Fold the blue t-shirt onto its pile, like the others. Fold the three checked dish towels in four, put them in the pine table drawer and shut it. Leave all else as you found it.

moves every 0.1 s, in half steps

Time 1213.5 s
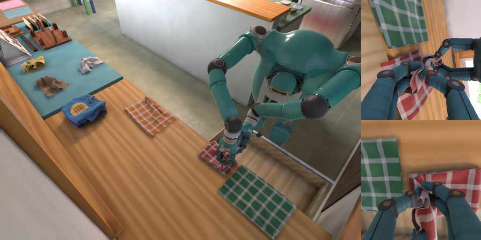C547 R549729392495599485431507572000t500498641i512509645m488509645e542652472 L567728406450552431440422485000t500504642i512494644m488495645e626647401

R486480515 L489480513484520482500e486466518
R485480513500500500500 L489480513484520484500e485466520
R486482515 L488478514484520484500
R483482514 L488478514484520482500
R485480513 L489480515484520482500
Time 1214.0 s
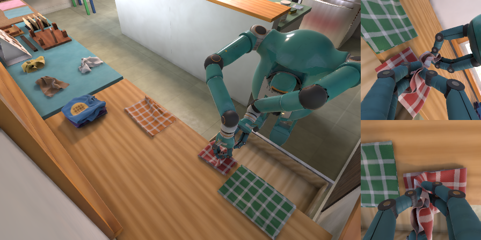C547 R545724396495599485431507572000t500498641i512509645m488509645e538649476 L564722410445550433427432509000t500504642i512494644m488495645e622638406

R483478514 L488478514484520484500
R484478516 L486478515482520486500
R482480516501500502500 L486478518480520485500
R483478514 L486478518478518486500
R483476514 L486476518479518488500
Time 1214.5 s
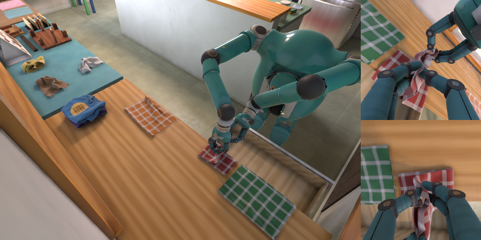C547 R540718400494599486431506572000t500498641i512509645m488509645e534645480 L560716414440547435422447534000t500503642i512494644m488495645e619631412

R482476516503502500500 L486476518479518488500
R480476517 L484476519478518486500
R480474517501500502500 L482476520476518487500e488472535
R478474518 L482474520477518489500m500519490e488472535
R480474520501500502500 L482474523479518488500e492472533
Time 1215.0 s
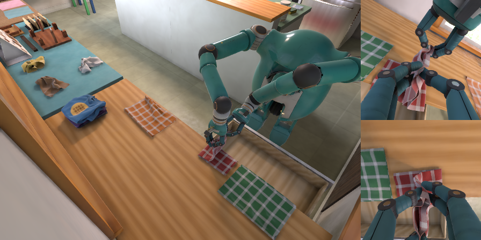C547 R535711405493599487431505572000t500498641i512509645m488509645e531640485 L555709419434540437425465556000t500503642i512494644m488495645e616624420

R480476520 L482476523481518487500t500480487
R477472519 L482474523479518488500
R476474522501500502500 L480476524479518488500
R473472524 L477472526482518488500
R473470527502500503500 L475468530486516490500
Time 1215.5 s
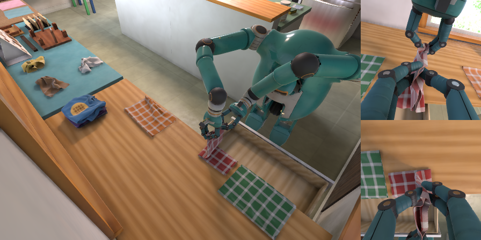C547 R529704411492599488431503573000t500498641i512509645m488509645e528636491 L549702425428537441433486573000t500503642i512494644m488494645e615618428

R469468529 L473466531489516491500
R468468531502500503500 L472468533489516491500
R468474531 L472474533489514491500
R469484529503500500500e493482525 L473484534491514491500e498486528
R469498529 L473498534493514493500
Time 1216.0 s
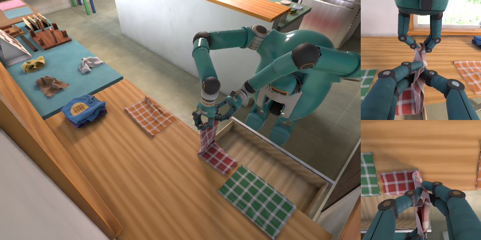C547 R521697419491599491431500573000t500498641i512509645m488509645e525631499 L541695434424537447443500582000t500503641i512494644m488494645e615612434

R469510529 L473510531494512495500
R471524528 L473522531495510496500
R471530525 L475528530495510496500
R475534520 L480534524495510496500
R485534510 L489534515496508498500
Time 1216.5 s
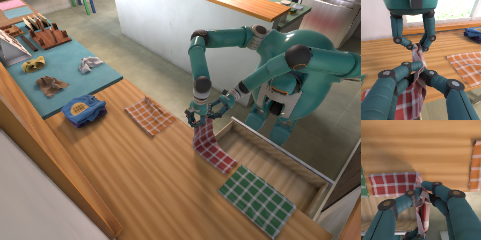C547 R514702427491599491431500573000t500498641i512509645m488509645e522633505 L534700441420537452451507587000t500503641i512494644m488494645e612618440

R503534493 L506532498505498504500
R520532476 L523532481516488508500
R533532464 L533530467520484510500e499520474
R537530459 L538530460520482510500e502518472
R534530461500502503500 L536530464517484510500
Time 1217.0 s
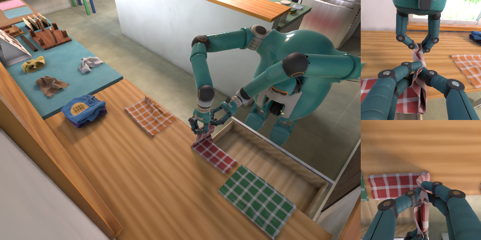C547 R520711421491599491431500573000t500498641i512509645m488509645e524638499 L539709435423537449443495582000t500503641i512494644m488494645e612624435

R528528467501502504500 L531528471515486511500
R525530473502500503500 L529530475515486511500
R523528474 L527528476514486510500
R523526474501500502500 L525528477514486510500
R524528475502500503500 L524528478514486510500
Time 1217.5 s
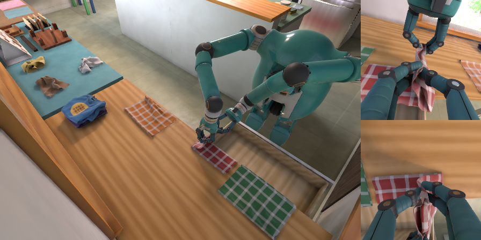C547 R527718413488599493432497573000t500498641i512509645m488509645e528642489 L546716428426537444435479573000t500503642i512494644m488494645e612631429

R521528475502500503500 L523528476514486510500
R523528474502500503500 L524528475515486511500
R525528473503502505500 L526528474517482513500
R526526474503502505500 L527528473518480514500e504530482
R526526471505500507500 L527528473516480516500
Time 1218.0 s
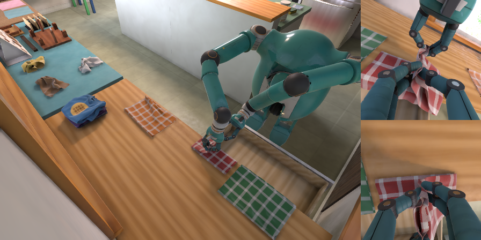C547 R533725406485599496432492573000t500498641i512509645m488509645e535647479 L553723421431537438428463559000t500503642i512494644m488495645e614639423

R526528471506500505500 L527528473516480516500
R528528470506500505500 L526526471516480516500
R526524474503500505500 L526524474515482514500
R518516484502500503500 L516516484510490507500
L507506495504496502500
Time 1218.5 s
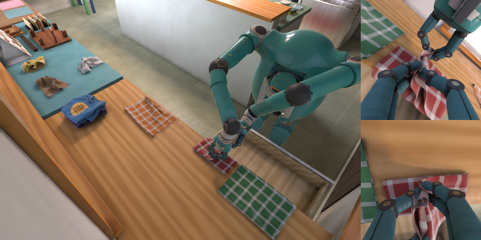C547 R539732400481598501433486573000t500498641i512509645m488509645e544652469 L559730415436537433426448542000t500503642i512494645m488495645e616646417

L501500502
R500500500
hold
L500500500
L497498500
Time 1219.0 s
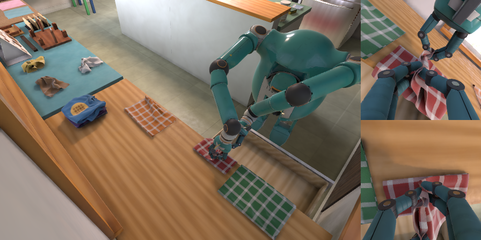C547 R539732400480598501433486573000t500498641i512509645m488509645e544652469 L559730414437538432425447541000t500503642i512494645m488495645e616646417

hold
R500500497
hold
hold
hold
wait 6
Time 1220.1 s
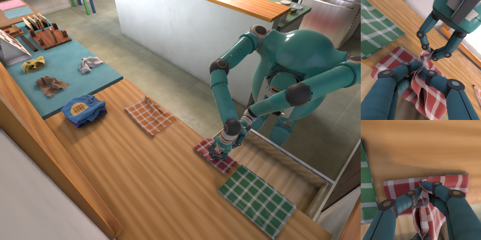C547 R540732399480598501433486573000t500498641i512509645m488509645e544652469 L559729414437538432425447541000t500503642i512494645m488495645e616646417

R504506495502500503500 L505506494509492509500
R507512490506500508500 L513512488517484517500
R511514487505500511500 L517516486522482521500
R511512487505500511500 L516514484522482521500
R511510487504500509500 L514514485522480521500
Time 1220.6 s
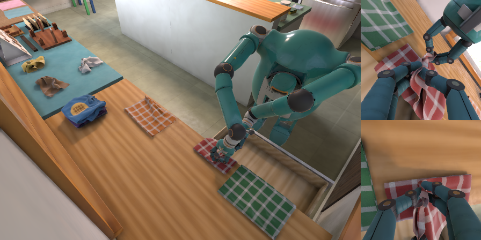C547 R541734397474596505434479572000t500498641i512509645m488509645e550654464 L562732411440539430430432523000t500503642i512494645m488495645e619651412

R511510487505500511500 L515514487521480519500
R510510486505502511500 L513512488518482519500
R510510486507502513500 L512510486517484517500
R509510489508500511500i500480490 L512512486517484517500
R509510489508500511500 L512512486517484517500e511512487
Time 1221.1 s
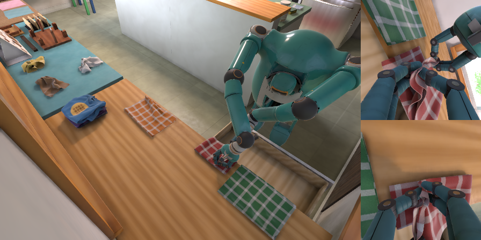C547 R544737393465593511437468571000t500498641i512509645m488509645e562657457 L566736407445542427441419498000t500503642i512494645m488496645e623657406

R509510489508502514500 L512510486517484517500e504502495
R509506489507500513500 L511508487514484517500e499496498
R505504494505500506500 L507504493510490510500e500496500
R500502497
hold
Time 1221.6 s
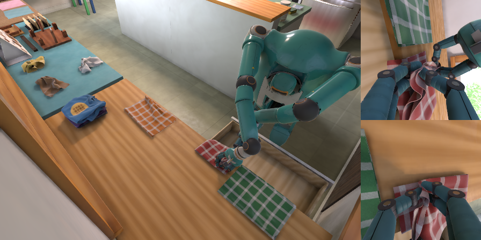C547 R546738391458589516441460570000t500498641i512509645m488509645e575662453 L568737405448543426452414484000t500503642i512494645m488496645e624656406

hold
hold
hold
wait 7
R500500500t500516490i500483491m500482491
Rt500505497i500492496m500491496
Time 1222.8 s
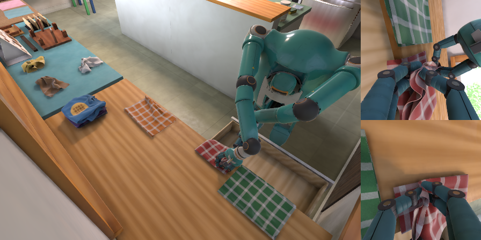C547 R546738391458589516441460570000t500498641i512509645m488509645e575662453 L568738405448543426451414484000t500503642i512494645m488496645e624657406

Rt500493503i500501500m500501500
Rt500487504i500506501m500506501
R502500499t500486504i500507501m500506501
Rt500490502i500507501m500506501
R503500498
